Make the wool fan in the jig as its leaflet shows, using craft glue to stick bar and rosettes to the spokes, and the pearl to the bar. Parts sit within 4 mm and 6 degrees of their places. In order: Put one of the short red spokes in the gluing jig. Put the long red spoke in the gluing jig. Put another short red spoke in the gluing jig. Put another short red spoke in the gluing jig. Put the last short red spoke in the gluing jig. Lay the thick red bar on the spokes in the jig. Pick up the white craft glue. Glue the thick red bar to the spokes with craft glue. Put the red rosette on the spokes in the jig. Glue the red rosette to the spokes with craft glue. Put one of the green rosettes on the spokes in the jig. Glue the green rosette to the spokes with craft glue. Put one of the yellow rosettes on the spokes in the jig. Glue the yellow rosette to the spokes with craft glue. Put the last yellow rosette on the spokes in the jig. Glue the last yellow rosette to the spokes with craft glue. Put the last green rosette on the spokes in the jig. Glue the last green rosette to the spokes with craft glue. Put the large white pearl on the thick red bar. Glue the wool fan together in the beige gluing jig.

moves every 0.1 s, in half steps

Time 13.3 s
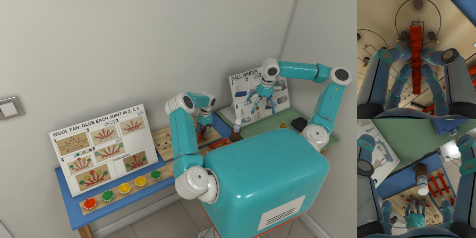C541 R607705518500600500430500428126t500427623i572500623m500572623r428500623e677657504 L537751518500600499593501537021t500517623i518500623m500482623r482500623e504667463

hold
hold
L499498498508502498500
L501500498515504493500
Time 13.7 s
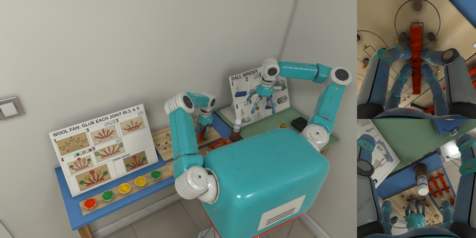C541 R607706518500600500430500428126t500427623i572500623m500572623r428500623e677657505 L537752519500600500593499537021t500517623i518500623m500482623r482500623e503666462

L501502498515502493500
L499504496511500495500i497501498r502501499
L499502496
L498498494
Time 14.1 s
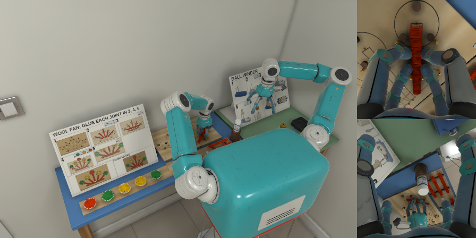C541 R607706518500600500430500428126t500427623i572500623m500572623r428500623e677657505 L537753518505599510593492535021t500517623i518500623m500482623r482500623e499664461

hold
hold
hold
Lt500499500i498501500m500501500r501500500
L501496496t500499500i499500500m500501500r501500500
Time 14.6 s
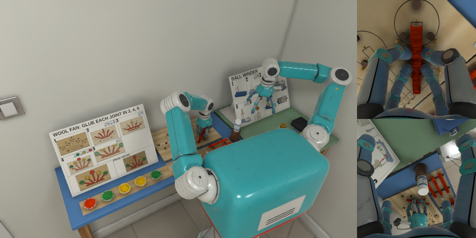C541 R607706518500600500430500428126t500427623i572500623m500572623r428500623e677657505 L537753518505599510593492536022t500518624i518500623m500482624r482500623e499664461

L501494496t500501500i501500500m500499500r499500500
L499492498t500503500i503500500m500497500r497500500
L499484498t500504500i504500500m500496500r496500500
L499478496502502499500m500496500r496500500
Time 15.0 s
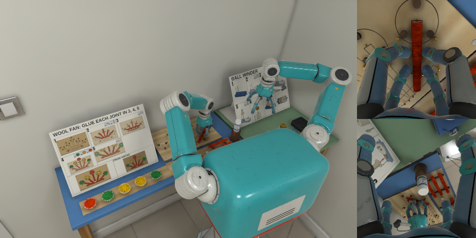C541 R607706518500600500430500428126t500427623i572500623m500572623r428500623e677657505 L537750518505599510593492535028t500521624i521500623m500479624r479500623e499663460

L495478476501510502500t500503500r498500500
L487480450497520503500r499500500
L481486422495532504500
L474492401495540504500
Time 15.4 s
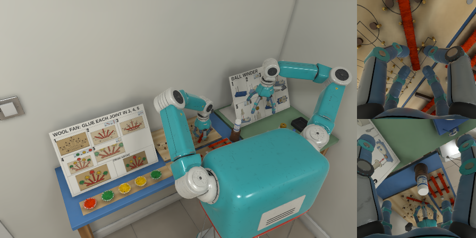C541 R607706518500600500430500428126t500427623i572500623m500572623r428500623e677657505 L534748505504600507598495518032t500523624i522500623m500478624r478500623e493656456

L471496392494542506500e459456462
L471496392494542506500e466460462
L474498399493540504500e466468464
L474502408493536504500
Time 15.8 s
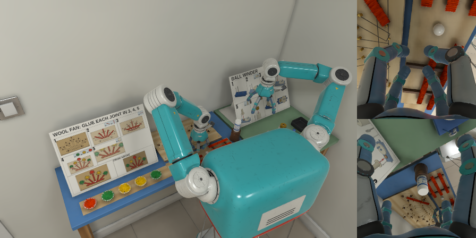C541 R607706518500600500430500428126t500427623i572500623m500572623r428500623e678657505 L528748483502600502599498488032t500523624i522500623m500478624r478500623e485648448

L483504430495528504500
L489508451497520503500
L494506475
L498500492500504500500
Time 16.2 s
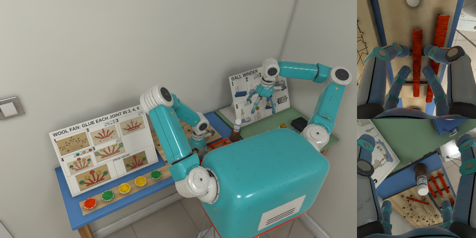C541 R607706518500600500430500428126t500427623i572500623m500572623r428500623e677657505 L525749474500600500597500476032t500523624i522500623m500478624r478500623e482646445

hold
hold
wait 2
L486502490
L471506480
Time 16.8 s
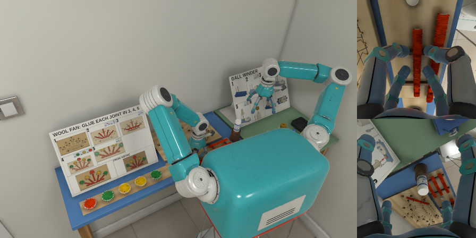C541 R607706518500600500430500428126t500427623i572500623m500572623r428500623e677657505 L524750474500600500597500475032t500523624i522500623m500478624r478500623e481646444

L461510474
L463514474
L476518482498500501500
L489518491
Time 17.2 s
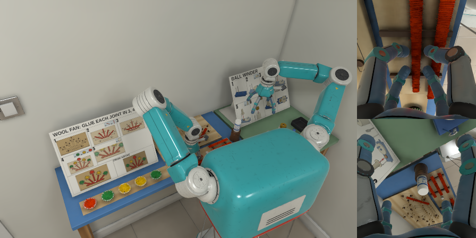C541 R607705518500600500430500428126t500427623i572500623m500572623r428500623e678657504 L517753469500600500597500475032t500523624i522500623m500478624r478500623e476647442

L495510497
L499502498501500502500r499500500
hold
hold
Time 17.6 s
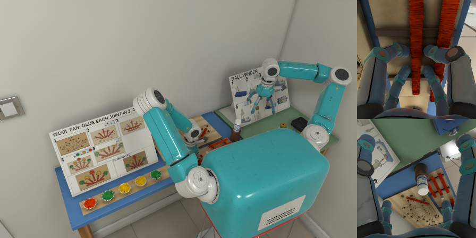C541 R607705518500600500430500428126t500427623i572500623m500572623r428500623e678657504 L517755469500600500597500475032t500523624i522500623m500478624r477500623e476648443

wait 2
Lt500494500i495500500m500506500r505500500
hold
Lt500494500i495500500m500506500r505500500
Lt500494500i494500500m500507500r505500500
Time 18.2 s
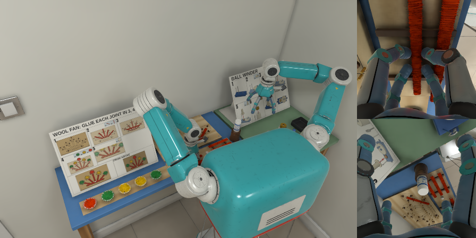C541 R607705518500600500430500428126t500427623i572500623m500572623r428500623e677657505 L517755469500600500597500475022t500518624i519500624m500482624r481500623e476647443

Lt500499499i499500499m500502499r506500499
Lt500497498i496500498m500505497r504500498
Lr503500498
Lm500504498r502500499
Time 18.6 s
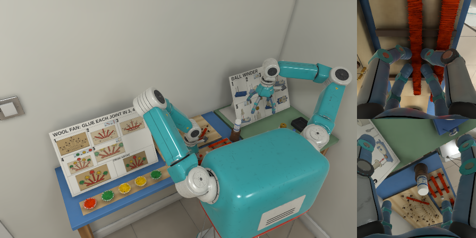C541 R607706518500600500430500428126t500427623i572500623m500572623r428500623e677657505 L517755469500600500597500475020t500517623i518500623m500483623r482500623e476647443

L499494498r502500499
L499484498
L500476506500490500500
L499472517500476500500e506484492
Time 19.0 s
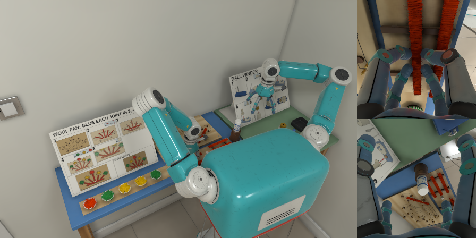C541 R607705518500600500430500428126t500427623i572500623m500572623r428500623e677657505 L516752470500600500598500480020t500517623i518500623m500483623r482500623e476646441

L498472534500458500500
L496476556500440500500
L493484567500430500500
L492490571501428502500
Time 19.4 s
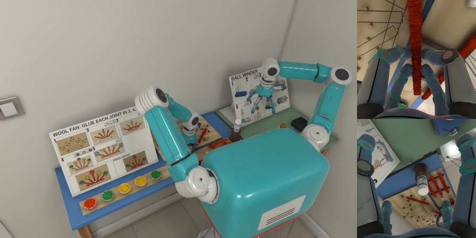C541 R607706518500600500430500428126t500427623i572500623m500572623r428500623e678657505 L515748482500600499597500525020t500517623i518500623m500483623r482500623e478645442

L493494573501428502500
L493496573502428501500
L493498573502428501500e532518530
L493500573500428500500e535520531
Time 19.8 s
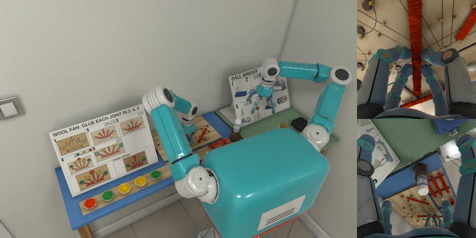C541 R607706518500600500430500428126t500427623i572500623m500572623r428500623e677657505 L513747498500600499570501572020t500517623i518500623m500483623r482500623e484649448

L494504571500430500500
L494508564502436501500
L495512552502446501500
L496512537502460499500
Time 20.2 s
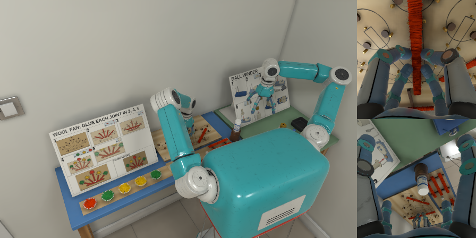C541 R607706518500600500430500428126t500427623i572500623m500572623r428500623e678657504 L512749510500600500535500593020t500517623i518500623m500483623r482500623e490655455

L498512520500476500500
L498504507501490502500
hold
L501496498502500499500
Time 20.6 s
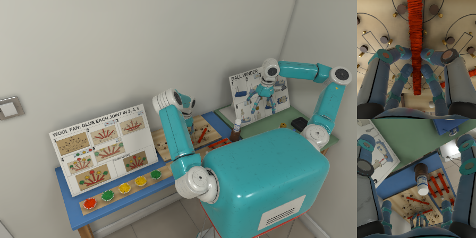C541 R607706518500600500430500428126t500427623i572500623m500572623r428500623e678657504 L512751513499600500525501597020t500517623i518500623m500483623r482500623e492658456

hold
L499498498500500500500
L502500499502502501500
L502504499507504504500
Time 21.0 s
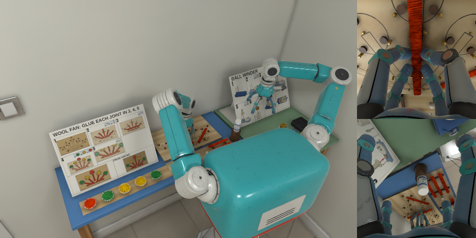C541 R607706518500600500430500428126t500427623i572500623m500572623r428500623e678657505 L512752513499600501525499597020t500517623i518500623m500483623r482500623e491657456

L502504499510506505500m500503499r503500498
L501504498510504505500
L501502496e501496498
L502500493502500501500e493502498
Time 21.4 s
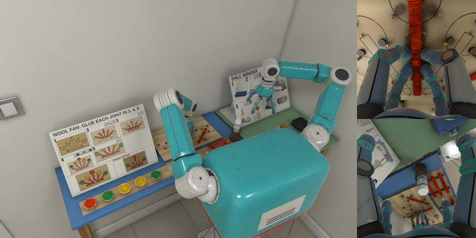C541 R607706518500600500430500428126t500427623i572500623m500572623r428500623e677657505 L512753513496600507528494596020t500517623i518500623m500483623r482500622e493656456

L503498495e491504498
Le496502499
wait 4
L503498497
hold
hold
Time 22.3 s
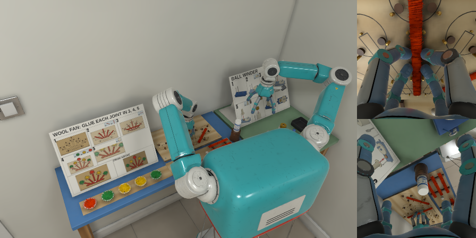C541 R607706518500600500430500428126t500427623i572500623m500572623r428500623e677657505 L512753512496600507528494596020t500517623i518500623m500483623r482500622e492656455

hold
L503498497e490508501
Le473520500
Le462528499
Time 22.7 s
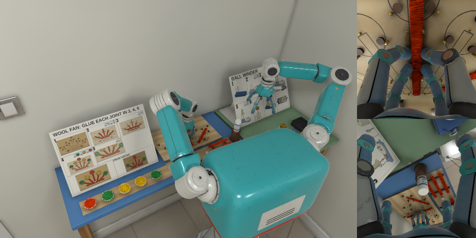C541 R607706518500600500430500428126t500427623i572500623m500572623r428500623e678657504 L513753512496600507528494596020t500517623i518500623m500483623r483500622e489658455

Lr502500500e458536498
Le460538498
L501498498e462544499
Le461544495
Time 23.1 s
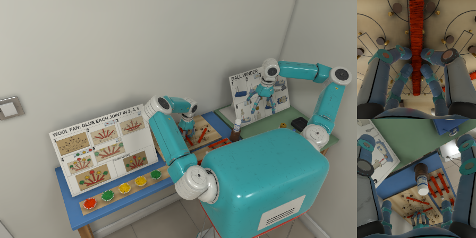C541 R607706518500600500430500428126t500427623i572500623m500572623r428500623e678657504 L513753512496600507528495596020t500517623i518500623m500483623r483500623e481665455

L501496498t500499500i498500500m500501500r501500500e477532499
Lt500501500i501500500m500499500r499500500e489516499
L501494498t500502500i502500500m500498500r498500500
L501492498t500503500i503500500m500497500r497500500
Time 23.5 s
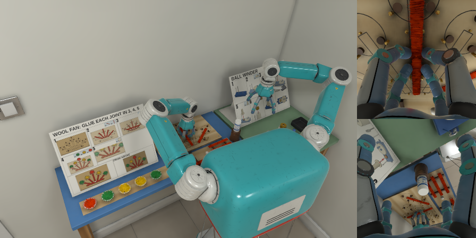C541 R607706518500600500430500428126t500427623i572500623m500572623r428500623e677657505 L513753512496600507528495596023t500519624i519500623m500482624r482500623e477670455

L501486498t500504500i504500500m500496500r495500500
L502478499m500496500
L510476493502488499500r498500500
L526478484501470498500
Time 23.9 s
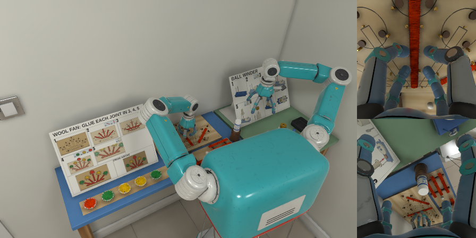C541 R607706518500600500430500428126t500427623i572500623m500572623r428500623e678657504 L514750512496600507524494597031t500523624i522500623m500478624r477500623e477668454

L550484470499452498500
L567490461497438497500t500500499
L575494456499430496500
L576494454499426496500
